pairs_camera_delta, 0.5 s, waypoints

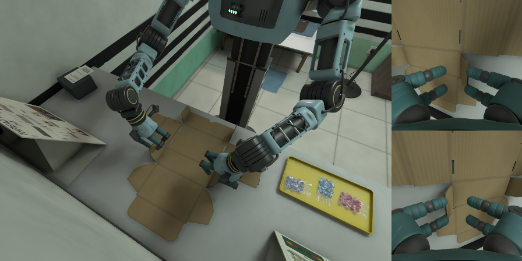R -139 56 690, 33 67 66, 82 14 -55, 28, tips 19 -21 107, 19 23 109, -19 23 109, -19 -21 107. L 64 142 629, -32 40 86, 83 56 5, 28, tips 18 21 107, 19 -23 109, -19 -23 109, -19 21 108. Base. Camera 653, -1 -57 -82

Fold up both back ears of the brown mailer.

R: position x=+60 y=+30 z=-9 rotation rx=-3.6 ry=+6.2 rz=-4.2 grip=+1 thumb thumb_x=+0 thumb_y=-1 thumb_z=+2 index index_x=+0 index_y=+0 index_z=+0 middle middle_x=+0 middle_y=+0 middle_z=+0 ring ring_x=+0 ring_y=-1 ring_z=+2 | L: position x=-60 y=-19 z=+26 rotation rx=+4.2 ry=-6.5 rz=+4.0 grip=+1 thumb thumb_x=+0 thumb_y=-1 thumb_z=+1 index index_x=+0 index_y=+1 index_z=+0 middle middle_x=+0 middle_y=+1 middle_z=+0 ring ring_x=+0 ring_y=+1 ring_z=+2 | base forward=+0 left=+0 turn_left=+0.0
